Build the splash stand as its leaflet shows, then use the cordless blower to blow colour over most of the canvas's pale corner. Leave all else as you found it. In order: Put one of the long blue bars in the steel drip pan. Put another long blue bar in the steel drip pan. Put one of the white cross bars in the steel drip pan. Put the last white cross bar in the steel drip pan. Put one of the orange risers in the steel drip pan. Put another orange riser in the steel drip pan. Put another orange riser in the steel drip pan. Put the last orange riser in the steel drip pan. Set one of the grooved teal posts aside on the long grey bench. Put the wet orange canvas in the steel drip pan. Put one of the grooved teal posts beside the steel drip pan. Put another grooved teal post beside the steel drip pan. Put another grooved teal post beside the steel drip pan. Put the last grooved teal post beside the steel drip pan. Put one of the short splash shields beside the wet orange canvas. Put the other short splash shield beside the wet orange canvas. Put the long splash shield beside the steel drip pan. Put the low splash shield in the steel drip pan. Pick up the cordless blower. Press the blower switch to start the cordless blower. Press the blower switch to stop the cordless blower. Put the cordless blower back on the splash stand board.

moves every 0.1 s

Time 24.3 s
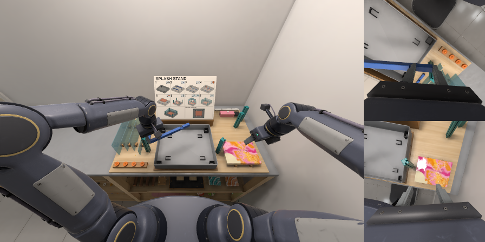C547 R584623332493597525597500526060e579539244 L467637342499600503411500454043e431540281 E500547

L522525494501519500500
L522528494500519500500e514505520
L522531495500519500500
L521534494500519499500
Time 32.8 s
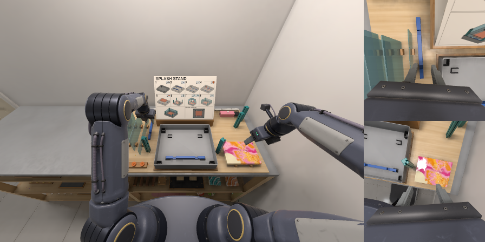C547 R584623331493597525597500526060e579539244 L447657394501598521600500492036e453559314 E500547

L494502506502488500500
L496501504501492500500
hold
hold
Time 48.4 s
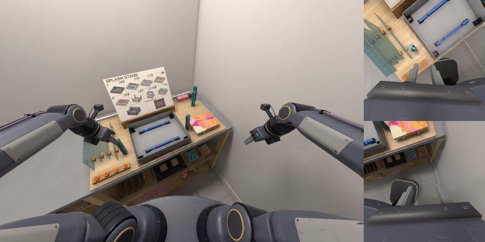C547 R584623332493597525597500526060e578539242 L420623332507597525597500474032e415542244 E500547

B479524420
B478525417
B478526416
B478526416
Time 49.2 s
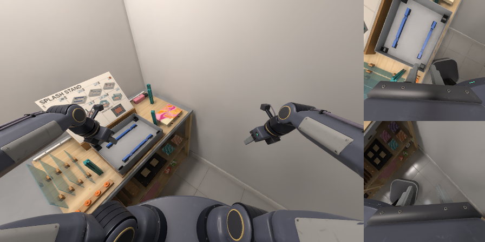C547 R584623332493597525597500526060e579539244 L420623332507597525597500474032e416542242 E500547

B480522425
B480522427
B482521433
B484518441
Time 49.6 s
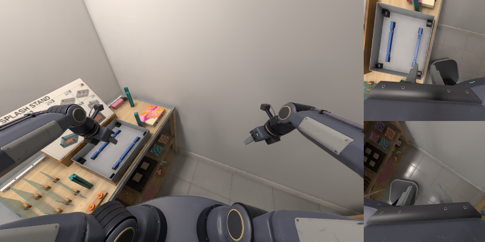C547 R584623332493597525597500526060e579539245 L420623332507597525597500474032e416542243 E500547

B486515447
B487513453
B490511462
B492509470
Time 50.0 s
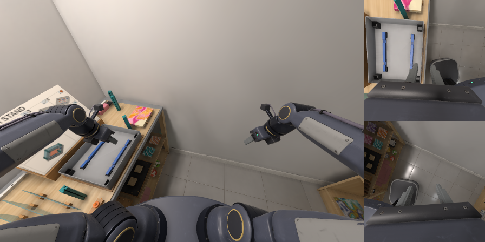C547 R584623332493597525597500526060e579539245 L420623332507597525597500474032e416542243 E500547

B494507478
B496504488
B498503493
B496510485
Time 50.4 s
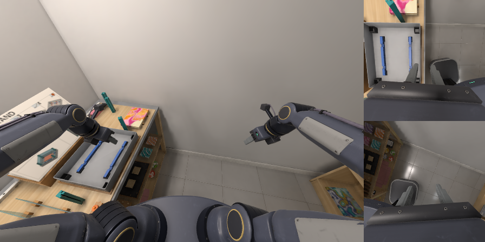C547 R584623332493597525597500526060e579539245 L420623332507597525597500474032e417542243 E500547

B491522467
B487534450
B485538444
B486536447
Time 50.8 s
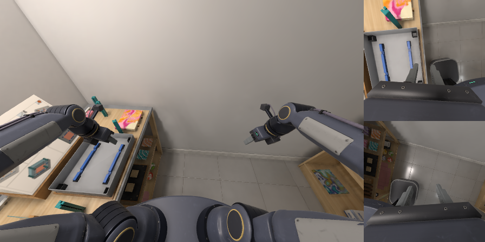C547 R584623332493597525597500526060e579539244 L420623332507596525597500474032e416542242 E500547

B489528458
B494515477
hold
hold
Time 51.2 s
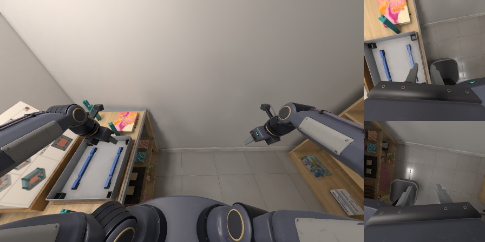C547 R585623332494597525597500526060e580539245 L421623332507596525597500474032e417542243 E500547

hold
hold
hold
hold
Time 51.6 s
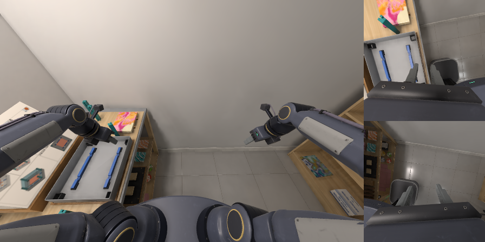C547 R584623332493597525597500526060e579539245 L420623332507597525597500474032e417542242 E500547

hold
hold
E510500
E533500
E566500
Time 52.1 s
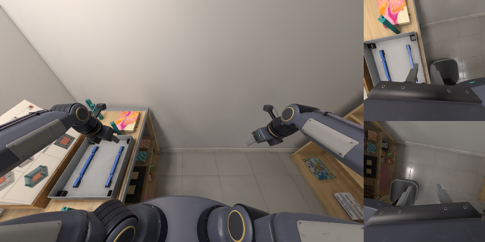C547 R588623328494597525598500522060e580539241 L424623335508597525595500470032e417542246 E502547

E599500
E627500
E644500
E648500
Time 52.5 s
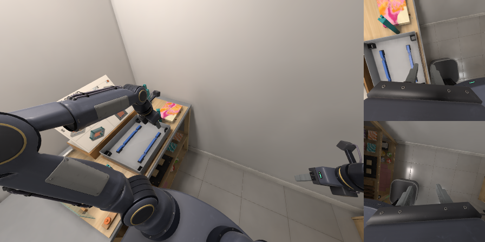C547 R622623279506597525597500476060e575539205 L479623359518597519572500430032e432542282 E529547

E641500
E620500
E588500
E552500
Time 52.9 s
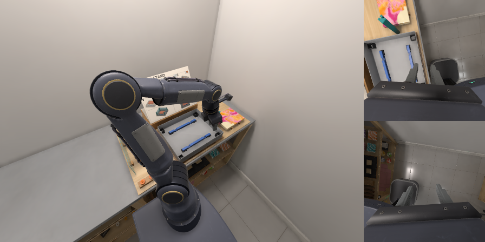C547 R630623215517597519573500432060e553539173 L542623354525597508529500404032e465542310 E558547

hold
hold
hold
hold
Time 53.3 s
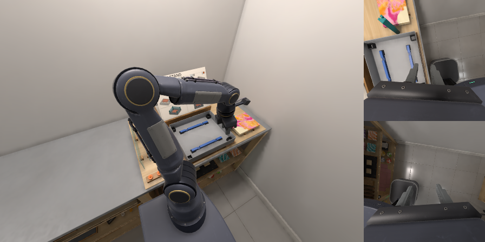C547 R627623199520597517564500423060e545539167 L558623348526597505517500401032e475542314 E565547

hold
hold
L487502503500499501504
L473504508501498502500
L459506513501497503500
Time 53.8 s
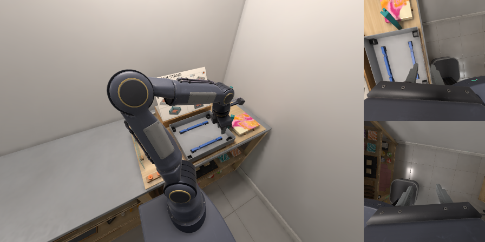C547 R627623199520597517564500423060e545539167 L552624349524597505518501402032e471543313 E565547

L451507515501496503500
L447509517501496504500
L448509519501496504500
L447510521501496504500
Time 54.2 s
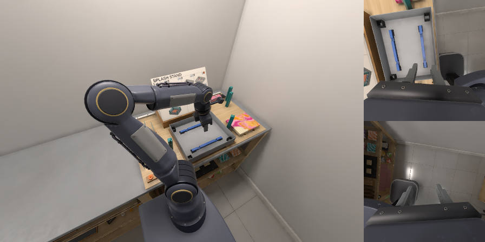C547 R627623199520597517564500423060e545539167 L529628358519598508524503403036e459548309 E565547

L447510523501496504500e480509489
L448511523502496504500
L450511524502496504500
L451511525501497504500
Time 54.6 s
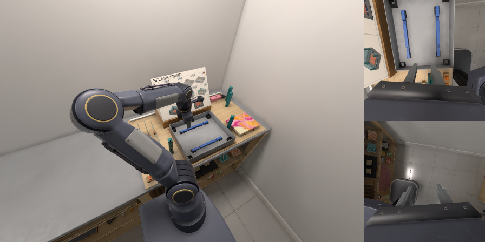C547 R627623199520597517564500423060e546539167 L508633368513599511529506405036e453551305 E565547

L451511527501497504500
L451512528501496504500e496504504
L451512528501496504500
L452512529501497503500
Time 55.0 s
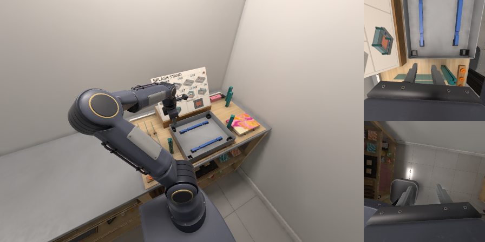C547 R627623199520597517564500423060e546539167 L487638379508599512534509406036e451553306 E565547

L452512530501497503500
L454512530501497503500
L454512531501497503500
L454512532501497503500
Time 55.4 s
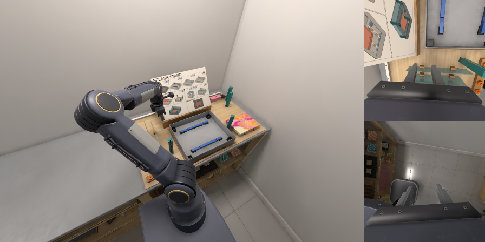C547 R627623199520597517564500423060e546539167 L468643392504599513537510408036e447558313 E565547

L455513531501497504500
L456513531501496504500
L455513533501496503500
L456512533501497503500
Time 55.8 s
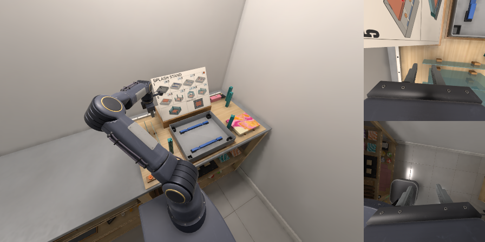C547 R627623199520597517564500423060e546539167 L449649406499599513541512410036e442568322 E565547

L456513533501497503500
L456513534501497503500
L459513533501497502500
L461516532501498502500
